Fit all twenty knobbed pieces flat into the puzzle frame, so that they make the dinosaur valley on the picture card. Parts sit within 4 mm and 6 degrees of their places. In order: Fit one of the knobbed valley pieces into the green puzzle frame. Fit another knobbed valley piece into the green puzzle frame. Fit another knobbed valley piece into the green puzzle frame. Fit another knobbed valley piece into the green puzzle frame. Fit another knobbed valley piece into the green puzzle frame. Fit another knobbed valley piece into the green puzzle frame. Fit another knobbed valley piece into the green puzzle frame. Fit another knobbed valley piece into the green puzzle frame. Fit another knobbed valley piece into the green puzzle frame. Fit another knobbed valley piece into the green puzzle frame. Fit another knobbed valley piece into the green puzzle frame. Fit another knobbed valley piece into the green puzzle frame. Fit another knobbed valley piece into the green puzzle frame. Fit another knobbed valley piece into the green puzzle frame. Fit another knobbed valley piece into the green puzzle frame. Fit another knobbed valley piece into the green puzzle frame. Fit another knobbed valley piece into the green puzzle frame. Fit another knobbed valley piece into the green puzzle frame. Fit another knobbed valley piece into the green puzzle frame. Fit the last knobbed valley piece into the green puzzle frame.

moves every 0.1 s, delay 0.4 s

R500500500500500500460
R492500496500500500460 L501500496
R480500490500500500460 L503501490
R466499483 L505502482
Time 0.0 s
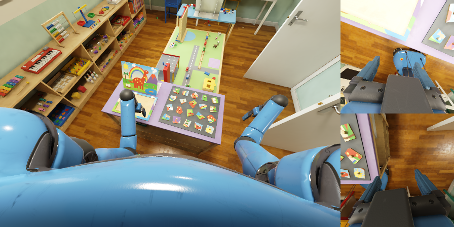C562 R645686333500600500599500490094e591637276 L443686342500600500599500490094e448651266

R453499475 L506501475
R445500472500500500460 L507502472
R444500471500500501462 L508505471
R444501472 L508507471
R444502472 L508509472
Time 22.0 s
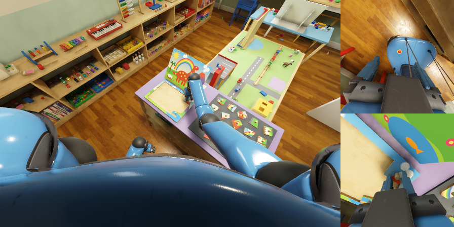C562 R539692381500600500598500520029e549628302 L459717285500600500599500490094e437641210

R541500457500491500500
R544500454499491500500
R544500454499490500500
R544501454499490500500
R544501454499491499500
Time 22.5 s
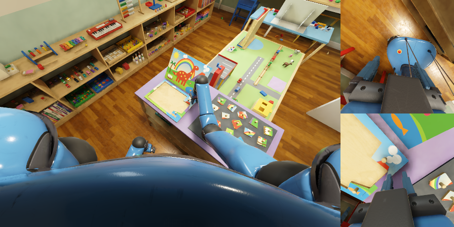C562 R551689369500600500596500528029e554638289 L459717285500600500599500490094e437641210

R544500454500491499500
R544500454500490500500
R544500454499490500500
R544501454499491499500
R545501454499491499500
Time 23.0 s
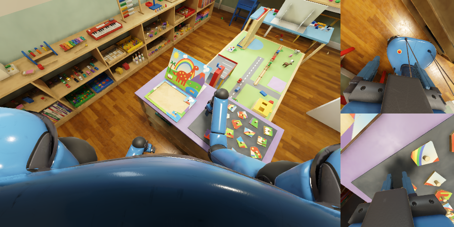C562 R575689344500600500589500545029e561648267 L459717285500600500599500490094e437641210

R545500454499490499500
R545500454500490499500
R543500456500491499500
R536501463499493499500
R527501472499494499500
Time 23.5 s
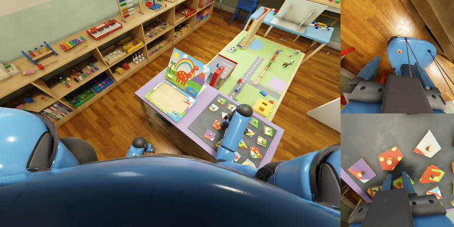C562 R599689318499600500580500560029e562651251 L459717285500600500599500490094e437641210

R518500482499496499500
R510500491
R505500496
hold
R500500500500499500500
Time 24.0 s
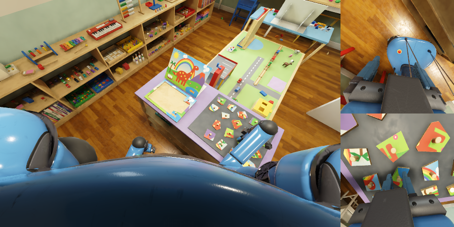C562 R620689297500600501569500572029e562651246 L459717285500600500599500490094e437641210

hold
hold
R500508500
R500516501
R500516500
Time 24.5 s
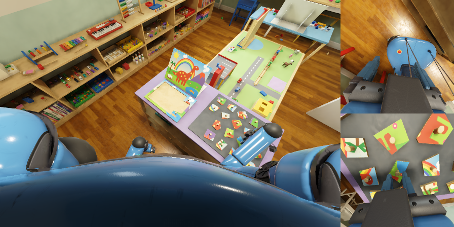C562 R623689294500600500568500573029e563651246 L459717285500600500599500490094e437641210

R500511500
R500505500
hold
hold
R499500500500500500472
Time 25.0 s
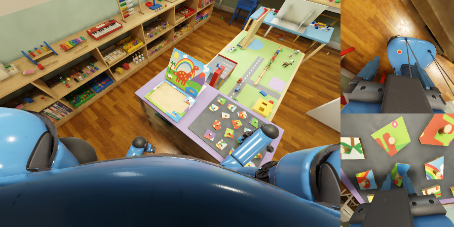C562 R623694294500600500568500573029e562652245 L459717285500600500599500490094e437641210

hold
hold
hold
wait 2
R500498500
R500492500
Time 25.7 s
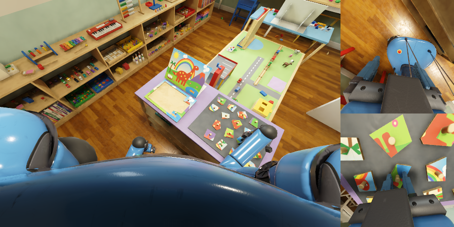C562 R622695294500600500568500573025e562652245 L459717285500600500599500490094e437641210

R500485500500501500500
R496482502500503500500
R489483506500507500500
R477488513500514500500
R465493519500520500500
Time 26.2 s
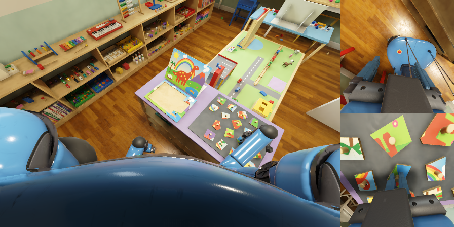C562 R622694294500600500568500573013e562652245 L459717285500600500599500490094e437641210

R454497524500526501500
R446499529500532501500
R443500531501534500500
R442501530501534501500
R442501531501535501500
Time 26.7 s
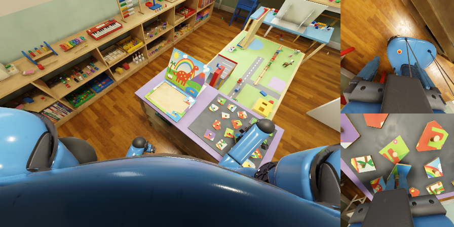C562 R612686300501600500582500558013e560652244 L459717285500600500599500490094e437641210

R443500532501535501500
R443500531501534501500
R442500531500534501500
R441500531500535501500
R442500532501535501500
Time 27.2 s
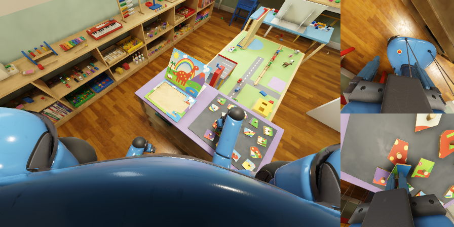C562 R582686316501600500600499497013e558652244 L459717285500600500599500490094e437641210

R442500532501535501500
R442500532501535501500
R442499532501534501500
R442499531501534501500
R442499531501535501500
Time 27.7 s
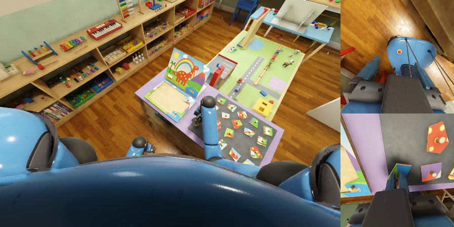C562 R549687333501600499577499436013e555650257 L459717285500600500599500490094e437641210

R444500531501534501500
R452499527501529501500
R462499521501522501500
R475499514500515501500
R485499508500509501500
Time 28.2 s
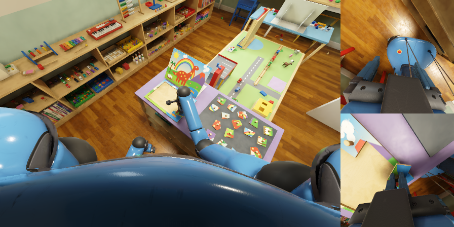C562 R517687350501600499521499402013e543643277 L459717285500600500599500490094e437641210

R493500504501505500500
R497500502
hold
hold
hold
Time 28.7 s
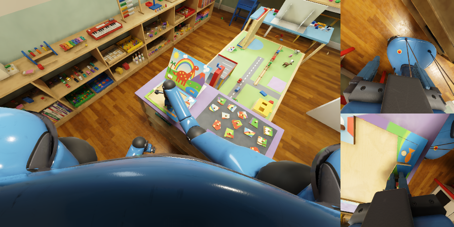C562 R499687360500600499483499401013e534635288 L459717285500600500599500490094e437641210

R500508501
R500517501
R500517500
R500514500500501501500
R500510499
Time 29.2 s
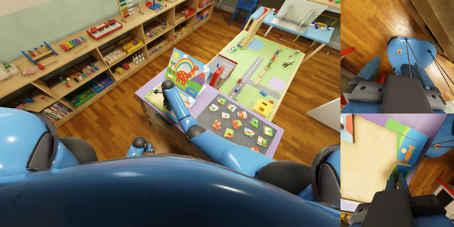C562 R498687361500600500481500402013e533634289 L459717285500600500599500490094e437641210

R501506498500500500500
R501503498
R500502498
hold
hold
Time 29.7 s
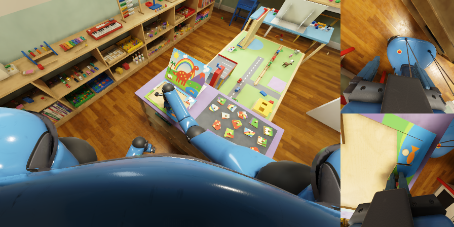C562 R498695360500600500481500402013e533634289 L459717285500600500599500490094e437641210

R500500500500500500516
hold
hold
hold
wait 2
R500498500
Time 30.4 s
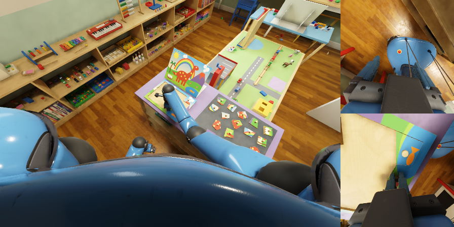C562 R498696360500600500481500402013e533635288 L459717285500600500599500490094e437641210

R500491500
R501484499
R504483497
R510487493
R520493486500501500500
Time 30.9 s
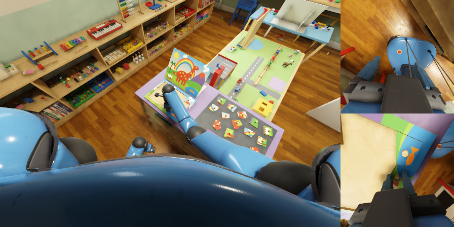C562 R498695360500600500481500402029e533635288 L459717285500600500599500490094e437641210

R530498478
R540501471499501500500
R547501467499502500500
R550500465500502500500
R551500464500502499500
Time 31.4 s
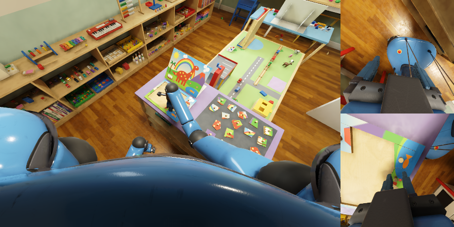C562 R505688355500600500480500402029e537638284 L459717285500600500599500490094e437641210

R551501464
R550501464499502499500
R550501464
R551500464499502500500
R550500464
